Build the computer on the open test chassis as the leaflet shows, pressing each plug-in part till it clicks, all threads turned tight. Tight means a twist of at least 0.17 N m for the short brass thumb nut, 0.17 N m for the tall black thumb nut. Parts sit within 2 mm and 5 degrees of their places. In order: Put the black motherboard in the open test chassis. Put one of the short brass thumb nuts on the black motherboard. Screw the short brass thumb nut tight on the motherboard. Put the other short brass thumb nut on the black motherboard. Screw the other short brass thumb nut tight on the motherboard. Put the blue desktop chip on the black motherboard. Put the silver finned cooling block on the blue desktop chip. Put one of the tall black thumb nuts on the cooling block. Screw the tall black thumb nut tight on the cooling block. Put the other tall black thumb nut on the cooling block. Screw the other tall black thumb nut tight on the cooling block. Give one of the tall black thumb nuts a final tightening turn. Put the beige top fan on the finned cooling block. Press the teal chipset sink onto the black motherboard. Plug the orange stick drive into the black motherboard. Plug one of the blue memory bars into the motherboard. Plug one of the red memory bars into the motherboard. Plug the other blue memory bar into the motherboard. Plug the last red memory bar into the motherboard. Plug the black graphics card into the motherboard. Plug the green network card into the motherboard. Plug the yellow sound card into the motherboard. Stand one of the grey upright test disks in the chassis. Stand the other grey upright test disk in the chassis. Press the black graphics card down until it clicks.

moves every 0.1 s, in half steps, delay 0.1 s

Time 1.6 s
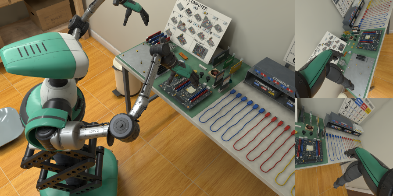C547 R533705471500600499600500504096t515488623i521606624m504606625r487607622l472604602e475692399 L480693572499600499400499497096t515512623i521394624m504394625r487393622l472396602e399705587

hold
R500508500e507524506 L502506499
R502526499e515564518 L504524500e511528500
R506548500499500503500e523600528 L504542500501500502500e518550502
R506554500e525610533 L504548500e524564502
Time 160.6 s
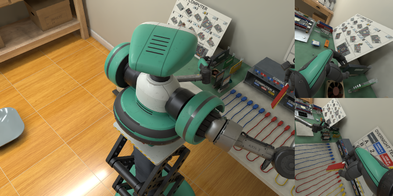C547 R635686444499600498512502599016t514526624i515568625m507545563r490543556l478542551e609691364 L594756568572535560566494425028t514475625i524432625m507432625r490460566l479460559e492743516

L513504512
L512506510
L509506507
L507502506
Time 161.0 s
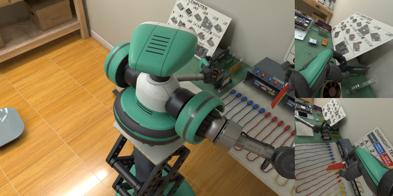C547 R635686444499600498512502599016t514526624i515568625m507545563r490543556l478542551e609691364 L596757571572535560566494425028t514475625i524432625m507432625r490460566l479460559e495741517

L504500505
L503500501
hold
hold
Lt501496500i500503500m500502501
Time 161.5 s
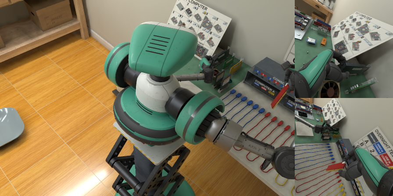C547 R635686444499600498512502599016t514526624i515568625m507545563r490543556l478542551e609691364 L597757571572535560566494425027t514475625i524432625m507432625r490460566l479460559e496741517

Lt501494500i500505500m500504501
Lt500494500m500505500
Lt500495500i500505500m500506500
Lt500495500i500505500m500506500
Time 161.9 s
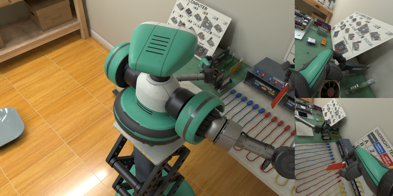C547 R635686444499600498512502599016t514526624i515568625m507545563r490543556l478542551e609691364 L597757571572535560566494425016t515468625i524437625m507437625r490460566l479460559e496741517

Lt500495500i500505500m500505500
Lt500500499i500505500m500501500
Lt501491497i499504499m499505498
Lt503475490i497510496m499512494r500499498l500500498
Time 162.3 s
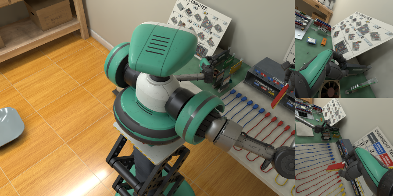C547 R634686444499600498512502599016t514526624i515568625m507545563r490543556l478542551e609691364 L597757571572535560566494425013t515468625i524441626m507439626r490460566l479460559e496741517

Lt505462482i496516492m499518490r500500497
Lt505461479i496519491m499520489l501500497
Lt505462480r500500497
Lr500500497l501499498
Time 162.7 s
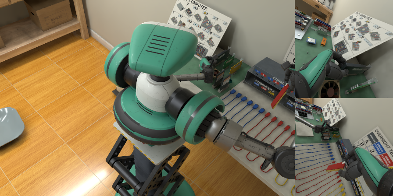C547 R635686445499600498512502599016t514526624i515568625m507545563r490543556l478542551e609691364 L597757571572534560566494425009t514464624i521440625m501440625r490460563l479460556e496741517

Li499520491r500500497l500500498
Lr500500497l500500498
L500502496
L500498496t506463481i500521491r500499497l500499498
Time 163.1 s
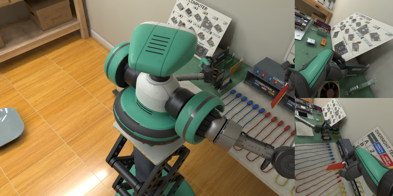C547 R634686445499600498512502599016t514526624i515568625m507545563r490543556l478542551e609691364 L597757572572534561566495425009t513464624i520440625m500441625r491460559l479460554e496741517

L500494496
L500488496
L500480496499500498500i499520491m505520489r499499499l500499498
L500472496
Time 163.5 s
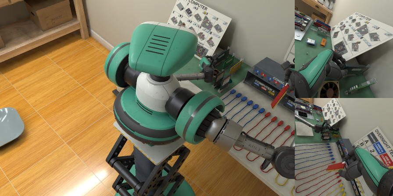C547 R635686445499600498512502599016t514526624i515568625m507545563r490543556l478542551e609691363 L597755571572534560566494425009t513465624i524441625m502441625r490459557l478459552e496741517

L500464494
L498466494t505462480m502519490r500499499
L498470494
L500478496
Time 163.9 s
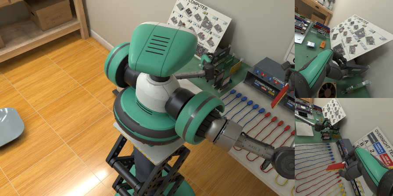C547 R635686444499600498512502599016t514526624i515568625m507545563r490543556l478542551e609691363 L597748570572535560566494425009t513466624i525441625m500442624r490458556l478458551e496741517

L501486497
hold
L499494498
hold
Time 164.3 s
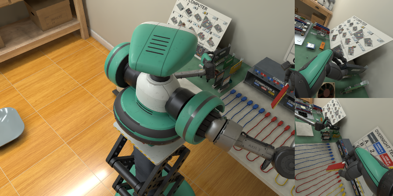C547 R635686444499600498512502599016t514526624i515568625m507545563r490543556l478542551e609691364 L597747569572535560566494425009t513466624i525442625m500442624r490458556l478458551e496741517

Li495520491m505519490r500499500
hold
hold
L499492496
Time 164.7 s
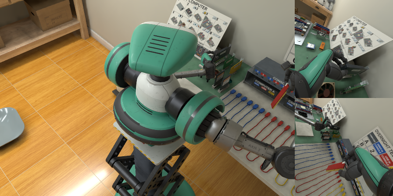C547 R635686445499600498512502599016t514526624i515568625m507545563r490543556l478542551e609691364 L597747569572535560566494425009t512467624i528444624m502441624r490457556l478458551e496741517

L495484493
L492470486e497498508
L490460480i492518491e495496508
L488448475
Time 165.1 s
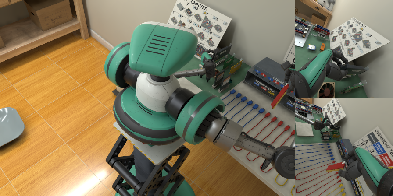C547 R635686445499600498512502599016t514526624i515568625m507545563r490543556l478542551e609691364 L595741566572535560565494425009t511467624i529445624m502441624r490457556l478458551e495740519

L486444473501502502500t508460480i491519490
L482444470503508507500
L482448470506514515500
L482456475505518519500t510460479
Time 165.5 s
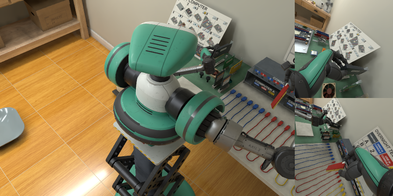C547 R635686444499600498512502599016t514526624i515568625m507545563r490543556l478542551e609691363 L592730560573539556560501420009t510467624i525444624m501442624r490457556l478458551e493740520

Rt501520494i503482495 L483464478506522521500e475490529
L484468480507524523500
L484470480507522523500
L484470480507522523500
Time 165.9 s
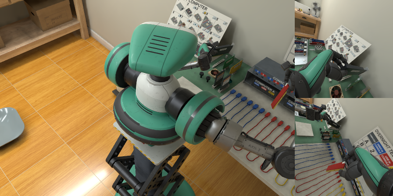C547 R635686445499600498512502599016t513526624i515568625m507545563r490543556l478542551e609691364 L589725556574548547547512413009t511467624i525444624m501442624r490457556l478458551e488738525

L486470480507522523500
L487470482507524523500
L487468482505524524500t511459479m503520490
L484468480505522524500
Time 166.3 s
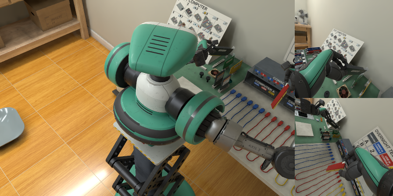C547 R635686444499600498512502599016t513526624i515568625m507545563r490543556l478542551e609691364 L586719551572559537529522407009t511467624i525444624m503441625r490457556l478458551e485735530

L485470478507522523500m502518491e490476525
Rt503519495 L486472480507522523500m498514493
L485470482507524523500t511459478m496513494
L485474484505524524500
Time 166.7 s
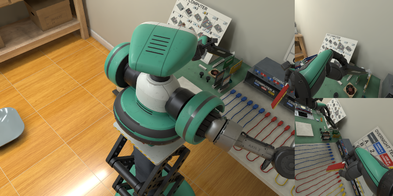C547 R635686444499600498512502599016t514526624i515568625m507545563r490543556l478542551e609691364 L582713546565571528507531405008t511465624i525444624m508439626r490457556l478458551e483731535

L484476485505522524500m497517492
L483480489505522524500t513461479m497519491
L482482492507524523500
L481484494507524523500
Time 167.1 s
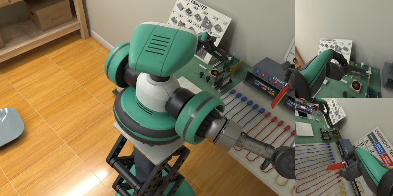C547 R635686444499600498512502599016t514526624i515568625m507545563r490543556l478542551e609691364 L579711544557579521488534407009t511465624i525443624m504440626r490457556l478458551e481726538

L481484494505522524500t514460479m500521489
L481486494505522526500
L483486494505522526500m500518490
L483486494507524523500t510460478m495513493
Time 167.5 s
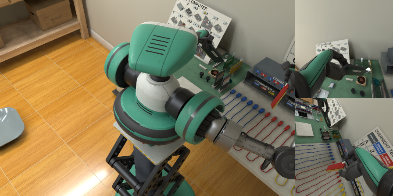C547 R635686444499600498512502599016t514526624i515568625m507545563r490543556l478542551e609691364 L575708543545588517467534412009t515466624i526443625m511441625r490457556l478458551e479722542

L481486494505524524500e489472517
L481486494505522524500e491472516
L481486494505522524500i494522489m498517491e495474515
L482488492507524523500
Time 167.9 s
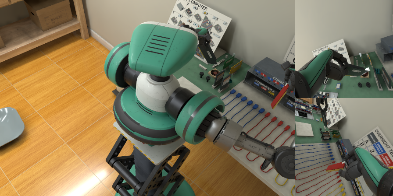C547 R635686444499600498512502599016t514526624i515568625m507545563r490543556l478542551e609691363 L570706541530594514445529422009t515465624i523441625m507441625r490457556l478458551e477717545

L482488492507524523500
L483486494505522524500i498522490m499515492
L483486494505522524500i498522490m499513493
L482488492505522524500t504461479i501520492m498511495
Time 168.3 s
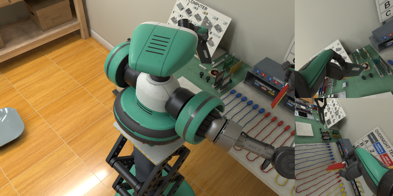C547 R635686444499600498512502599016t514526624i515568625m507545563r490543556l478542551e609691364 L566704540518597515431523432008t522465624i518440625m507444624r490457556l478458551e477712547

Rt504519494 L482488492505522526500
L482486492505524524500t500462480i498524490e500466513
L484488491507524523500t500463480i497525488m499513493e493456515
L485488493507522523500e491452516
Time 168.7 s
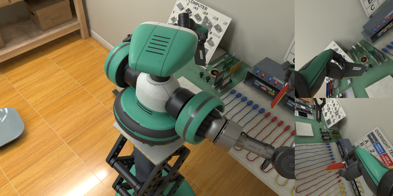C547 R635686444499600498512502599016t516526624i515568625m507545563r490543556l478542551e609691364 L562702539503598517417512445008t521464624i522438626m505443625r490457556l478458551e477706550

Rt501519495 L485488493504520522500t499463480m500514492e492454514
L485490495503518518500e493462511
L489492493503514514500e495472508
L492494497502510510500e498478505
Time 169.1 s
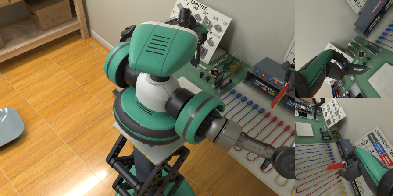C547 R635686444499600498512502599016t516526624i515568625m507545563r490543556l478542551e609691364 L559701538492598521410502456009t518465624i527442625m506441626r490457556l478458551e476698552

L495494498502506506500
hold
Rt500519494
L500498500498500501500
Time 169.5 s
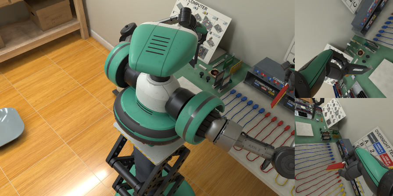C547 R635686444499600498512502599016t516526624i515568625m507545563r490543556l478542551e609691364 L558700538490597522409500459009t517465624i527442625m506440626r490457556l478458551e476696552

hold
hold
hold
B500501500
Lt502461480i492523489m499517491 B498503499
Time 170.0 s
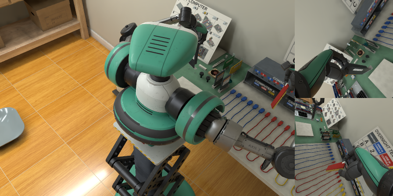C547 R635686444499600498512502599016t515526624i515569625m507545563r490543556l478542551e609691364 L558700538490597521409499459009t517465624i527442625m506440626r490457556l478458551e476696552

B496507498
B493511497
Lt503461479i495522489 B491515497
B489518496
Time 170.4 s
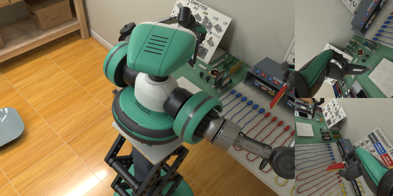C547 R631686445499600498512502599016t514526624i515569625m507545563r490543556l478542551e604691364 L555700538490597521409499459009t516466624i524442625m507441625r490457556l478458551e472696554

Li496521490m498516492 B488521494
B485525493
B483529492
Lt503461479m500518490 B481532492
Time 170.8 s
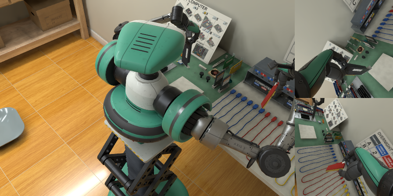C547 R621686445499600498514502599016t514526624i515569625m507545563r490543556l478542551e591691366 L547700540490597521408499461009t516466624i524442625m505441625r490457556l478458551e463696557

B480534491
Lm499517491 B478537490
Lm496515493 B477540489
B475543489
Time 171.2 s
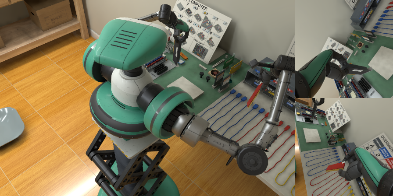C547 R605686447499600498517502599016t514526624i515569625m507545563r490543556l478542551e573691368 L533700544491597522407499463009t514465624i524442625m509440625r490457556l478458551e450696563

Lm498517491 B474545488
Lm498519491 B472547488
B472548487
B471550487
